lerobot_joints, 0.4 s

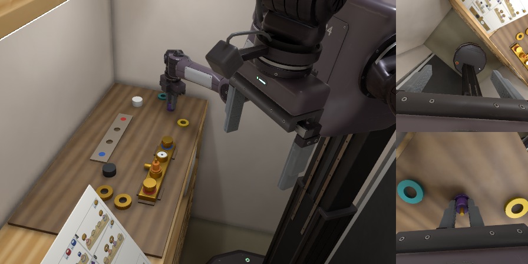R joints 6 7 67 76 29 -83 60, 218 -611 37, 0 0 -100, -40 92 0, 21. L joints 166 47 -132 126 -83 48 164, 354 229 532, 0 0 -100, 19 -98 0, 110. Torso joints 936. Base. Camera 564 512 809, -31 -73 -61, -94 31 11
{"right_j1.pos": 6.4, "right_j2.pos": 6.6, "right_j3.pos": 66.9, "right_j4.pos": 75.8, "right_j5.pos": 29.1, "right_j6.pos": -83.5, "right_j7.pos": 60.4, "right_grip.pos": 19, "left_j1.pos": 166.0, "left_j2.pos": 47.5, "left_j3.pos": -132.1, "left_j4.pos": 125.8, "left_j5.pos": -82.7, "left_j6.pos": 48.2, "left_j7.pos": 163.9, "left_grip.pos": 100, "t1.pos": 935.7, "forward.pos": 0.0, "left.pos": 0.0, "turn_left.pos": 0.0}

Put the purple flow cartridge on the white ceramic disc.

{"right_j1.pos": 5.0, "right_j2.pos": 5.2, "right_j3.pos": 64.8, "right_j4.pos": 79.2, "right_j5.pos": 30.1, "right_j6.pos": -85.5, "right_j7.pos": 60.5, "right_grip.pos": 14, "left_j1.pos": 166.0, "left_j2.pos": 47.5, "left_j3.pos": -132.1, "left_j4.pos": 125.8, "left_j5.pos": -82.7, "left_j6.pos": 48.1, "left_j7.pos": 163.9, "left_grip.pos": 100, "t1.pos": 935.8, "forward.pos": 0.0, "left.pos": 0.0, "turn_left.pos": 0.0}
